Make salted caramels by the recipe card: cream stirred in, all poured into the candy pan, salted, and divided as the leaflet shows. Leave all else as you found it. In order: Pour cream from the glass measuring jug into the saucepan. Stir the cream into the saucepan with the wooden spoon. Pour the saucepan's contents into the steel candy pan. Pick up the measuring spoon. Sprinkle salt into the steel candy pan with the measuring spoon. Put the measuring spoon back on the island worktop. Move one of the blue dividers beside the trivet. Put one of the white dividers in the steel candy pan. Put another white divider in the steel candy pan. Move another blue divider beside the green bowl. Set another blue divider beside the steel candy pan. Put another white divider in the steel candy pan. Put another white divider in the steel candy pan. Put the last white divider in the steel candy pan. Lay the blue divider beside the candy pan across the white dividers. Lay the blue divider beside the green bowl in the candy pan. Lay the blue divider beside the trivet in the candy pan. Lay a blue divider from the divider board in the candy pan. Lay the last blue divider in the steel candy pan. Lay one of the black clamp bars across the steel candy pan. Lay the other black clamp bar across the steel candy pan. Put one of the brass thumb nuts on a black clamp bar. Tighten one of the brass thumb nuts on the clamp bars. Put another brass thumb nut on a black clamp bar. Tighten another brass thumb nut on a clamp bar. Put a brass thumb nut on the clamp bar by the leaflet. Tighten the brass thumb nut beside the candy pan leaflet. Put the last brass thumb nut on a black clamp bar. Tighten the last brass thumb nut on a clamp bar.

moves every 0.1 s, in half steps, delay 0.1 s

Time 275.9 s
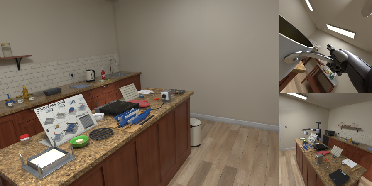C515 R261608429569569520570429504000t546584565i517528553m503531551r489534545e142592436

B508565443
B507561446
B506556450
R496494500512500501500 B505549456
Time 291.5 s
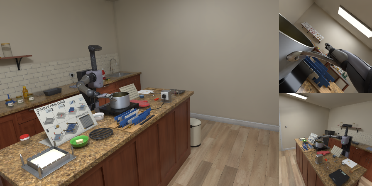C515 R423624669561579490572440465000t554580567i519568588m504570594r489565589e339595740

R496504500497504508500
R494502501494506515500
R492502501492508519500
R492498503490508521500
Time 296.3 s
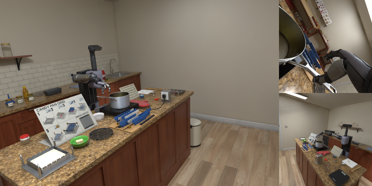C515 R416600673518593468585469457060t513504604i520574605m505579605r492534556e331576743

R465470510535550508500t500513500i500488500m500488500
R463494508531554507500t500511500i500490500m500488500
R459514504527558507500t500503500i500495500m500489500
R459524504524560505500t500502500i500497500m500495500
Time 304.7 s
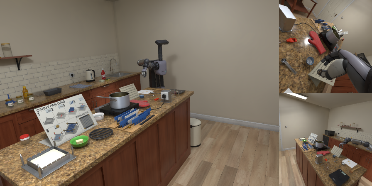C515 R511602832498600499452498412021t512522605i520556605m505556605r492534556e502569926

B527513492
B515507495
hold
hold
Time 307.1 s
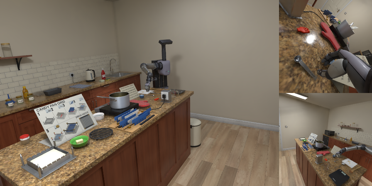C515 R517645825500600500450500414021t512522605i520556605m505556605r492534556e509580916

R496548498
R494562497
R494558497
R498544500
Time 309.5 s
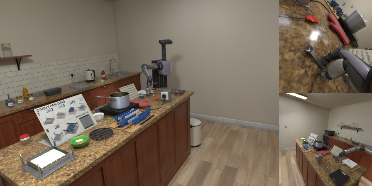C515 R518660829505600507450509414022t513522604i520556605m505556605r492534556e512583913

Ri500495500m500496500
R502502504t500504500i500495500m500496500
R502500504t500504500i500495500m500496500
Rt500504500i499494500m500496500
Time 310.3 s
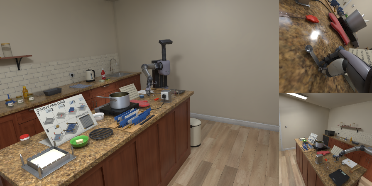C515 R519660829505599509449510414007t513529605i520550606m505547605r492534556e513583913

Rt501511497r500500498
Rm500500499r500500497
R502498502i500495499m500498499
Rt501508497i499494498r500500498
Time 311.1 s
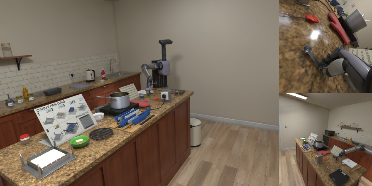C515 R519660829505599509449511414002t513532604i520547606m505545604r492534551e513583913

Rt501514495i498492497m499496498r500501498
Rt501516494m499496498
hold
Ri498492497m500495498r500501498
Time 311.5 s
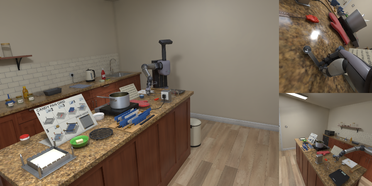C515 R519660829505599509449511414001t513532604i520546605m505544603r492535549e513583913

R502496502
R500490502
R500480502
R500472502t502509496m499496498
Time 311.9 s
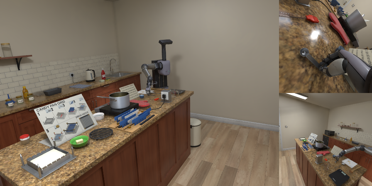C515 R519660829505599509449511414000t512536603i519542604m505544604r492536547e512583913

R502460500t502508497
R502450500t502509496i499495498m500495498
R502448502t501498502i501500501m501498501r500498508
R502464502
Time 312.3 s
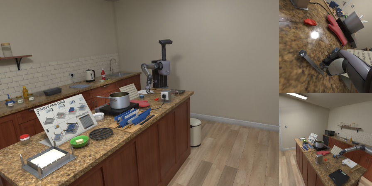C515 R518654829505599509449511414000t512538602i519542604m505544604r492536547e511581915

Rm500500501
Rt501505499i499497499m499497499
Rt501510496i498494498m499495497r500500498
R500498500498498502500t501506497i499496498m500496498
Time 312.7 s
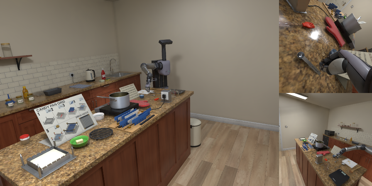C515 R518649829505599509450511414000t513536604i520543605m505543605r492534555e510580916

R497498494492496503500t501499499i500502500m500502499r500500499
R493498489487492507500t500490501i501510501m500510501r500500501
R493498487485492506500t500486501i500513500m500512500r500500502
R495498489487492507500t500487501i500511500m500511501r500500502
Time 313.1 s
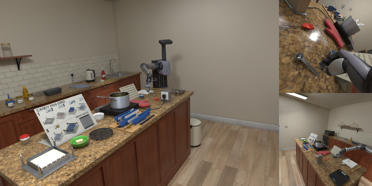C515 R518649828503600505451506413000t513535603i520545605m505546604r492534554e510580916

R499498494
hold
Rt500499500
hold
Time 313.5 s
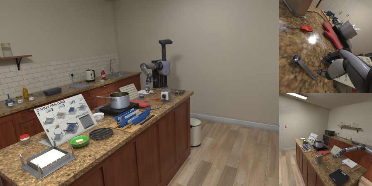C515 R517649826500600500454500411021t513522604i520556605m505556605r492534555e509581916

hold
R502512502
R502526502500500502500
R502534502
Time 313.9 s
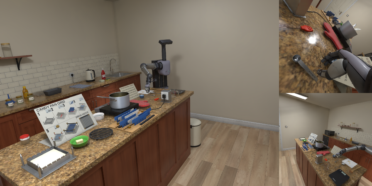C515 R517650826500600500454500411022t513522604i520556605m505557605r492534555e509581916

R502534500
R502528502
R500522502
R500512502
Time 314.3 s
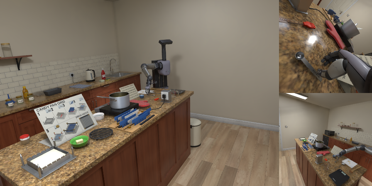C515 R517656826500600500454500411022t513522604i520556605m505557605r492534555e511582914

hold
hold
hold
hold
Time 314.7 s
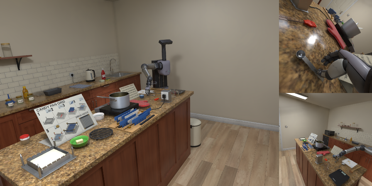C515 R517658826500600500454500411022t513522604i520556605m505557605r492534555e512582914

R504498502
R504500502
R504502502
R502504502
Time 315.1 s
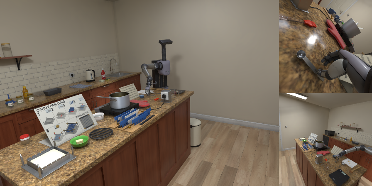C515 R517658826500600500454500411022t513522604i520556605m505557605r492534555e512582914

R502504502
hold
R502502502
R502502502
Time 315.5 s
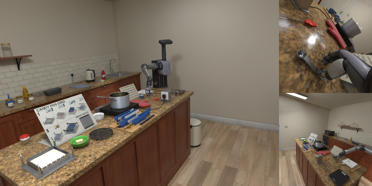C515 R517659826500600500454500411022t513522604i520556605m505557605r492534555e512582914

R500502502
R500502502
R500504500
R502498500
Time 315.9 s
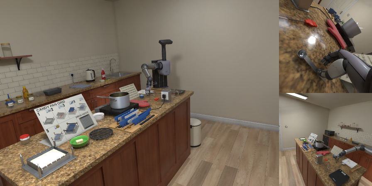C515 R517659826500600500454500411022t513522604i520556605m505557605r492534555e512582913

hold
hold
hold
hold
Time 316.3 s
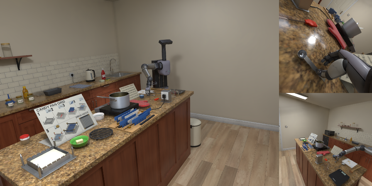C515 R517659826500600500454500411022t512522604i520556605m505557605r492534555e512582913

hold
R502502504
R503504508500502498500
R505506511
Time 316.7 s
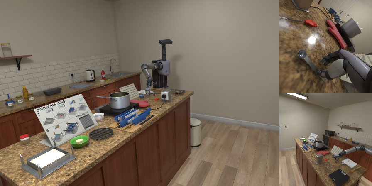C515 R517659826500600500454500411022t512522604i520556605m505557605r492534555e512582913

R505508513t500500501
R505506511
R507504511502500498500
R509502513506500497500
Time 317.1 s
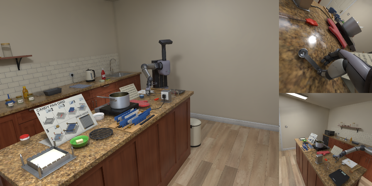C515 R518660827501600500453500411021t512523605i520556605m505557605r492534555e511582914

R508502515511500495500
R509498513511500495500
R507500513511498495500t500500499
R505500511i499500500
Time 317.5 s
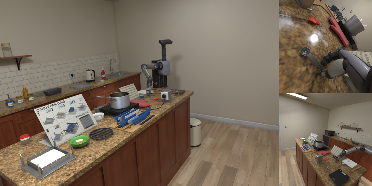C515 R519660830503600505454506412022t512522605i520556605m505557605r492534555e511582915

R505500509506500497500
hold
hold
hold
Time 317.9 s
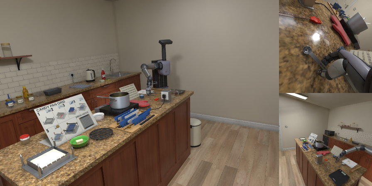C515 R520660831505599509454510412022t512522604i520557605m505557605r492534555e511582915

hold
hold
Rt500504500i500495500m500495500
hold
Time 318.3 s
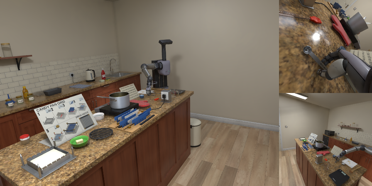C515 R520660831505599509454511412022t512522604i519557605m505557605r492534555e511582915

Rt500504500i500494500m500495500
Rt500504500i500494500m500495500
Ri500494500m500495500
Rt500503501i500494500m500494500
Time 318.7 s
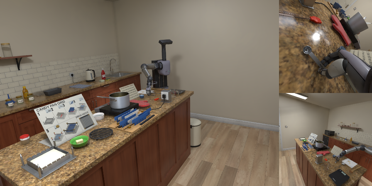C515 R520660831505599509454511412012t513527604i520551606m505551606r492534555e511582915

Rt500504500i500494499m500494499
Rt500505500i500494500m500494500
Rt500504499i500498499m500498499
R500498502t501509497i499496498m500496498r500500498
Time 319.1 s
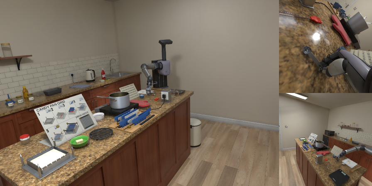C515 R520660831505599509454511412001t513530605i520544606m505544606r492534555e511582915

Rt501509496i499496498
R502498502t501510497i499495499m500495498r500500497
Rt501510496i499494498m499494497
R502500502t501511496r500500498
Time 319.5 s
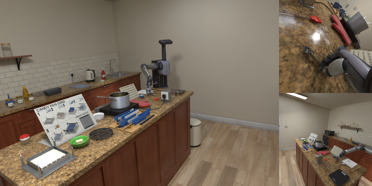C515 R520661831505599510454511412000t513533604i520543605m506543605r492534553e511582915

Rt501513496i498494498m499494497r500500498
Rt501514495i498494498r500500498
Rt502515494i498493497m500493496r500500498
hold
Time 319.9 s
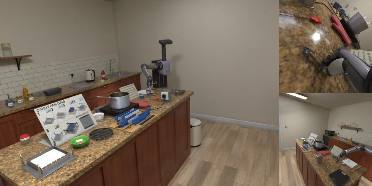C515 R520661831505599509454511412000t513533604i520542605m505543605r492534551e511582915

Rt502516494i498492497m499492496r500501498
hold
R502494502
R502486500
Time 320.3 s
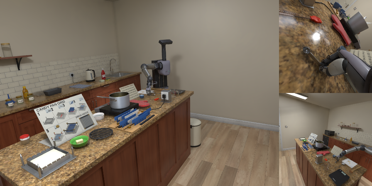C515 R520661831505599509454511412000t513533604i520542605m506542605r492535548e511582915

R502472500r500501499
R502458502
R502444502
R502436502
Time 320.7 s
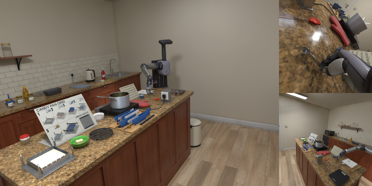C515 R520657831505599510454511412000t513533604i520542605m506542605r492536548e510581916

R504434500500494504500
R506436499501486508500
R511444493504474517500
R515454488507460527500
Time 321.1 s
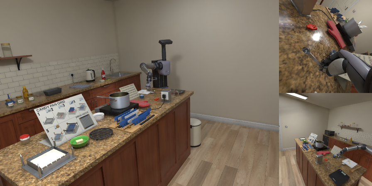C515 R520646831503599510457510410000t513533604i520542605m506542605r492536547e507579918

R520464484509448533500
R520470484508444537500
R522472484508442537500e522486484
R522470484510444539500e524488484
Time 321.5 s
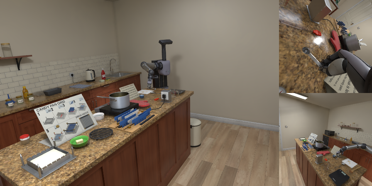C515 R522639828482598512482509402000t513533604i520542605m506542605r492536547e511575916

R524470482510444539500
R526470483510444539500
R528472483510444537500
R528472483512444537500
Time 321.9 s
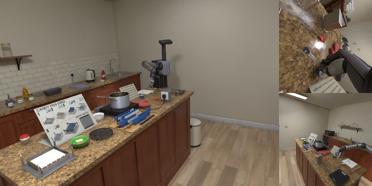C515 R525633825455589507515515402000t513533604i520542605m506542605r492536547e516572913

R530474483512446539500
R532474481512446539500
R534474482512446539500
R534474482512446539500
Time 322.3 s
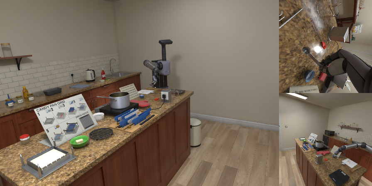C515 R530628821435576494542529414000t513533604i520542605m506542605r492536547e521569910

R536474482512446539500e526496487
R538476482512446539500e525496489
R542476482512446541500
R544478483512446541500
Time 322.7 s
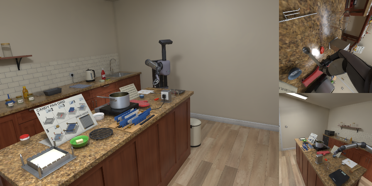C515 R536624817424559474559547434000t513533604i520542605m506542605r492536547e527567908

R546478483512446541500
R546478483512446541500
R548480483512446541500
R552482483512446541500
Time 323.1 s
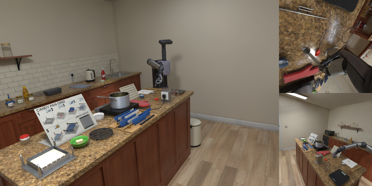C515 R543620812423542452562567459000t513533604i520542605m506542605r492536547e533566906

R554484484512446541500
R556484486512446541500e527502491
R558486486510446541500
R560488488510446541500
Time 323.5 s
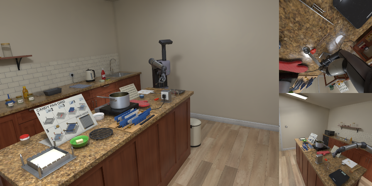C515 R553616808434527430551584485000t513533604i520542605m506542605r492536547e539565904

R561490490512446541500
R563490491512448541500
R563494493512448541500
R565498495510446541500
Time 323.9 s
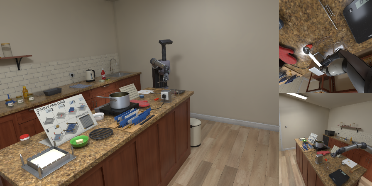C515 R565614805455519412529595505000t513533604i520542605m506542605r492536547e544565903

R565498497510446539500
R562498499508450537500
R550500499507460531500
R534500502504474521500e511508495
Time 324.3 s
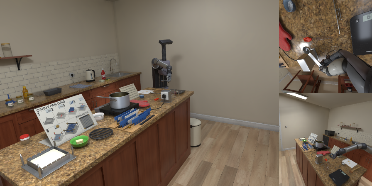C515 R577614803482517403502599517000t513533604i520542605m506542605r492536547e550565902

R516498502503486510500
hold
hold
R502498504t503516494i497492496
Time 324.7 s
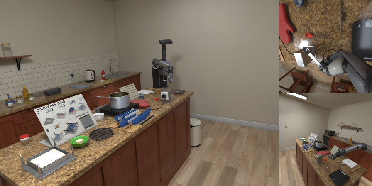C515 R582615803492518402490598518000t513533604i520542605m506542605r492536547e551566901

hold
hold
hold
B499503499
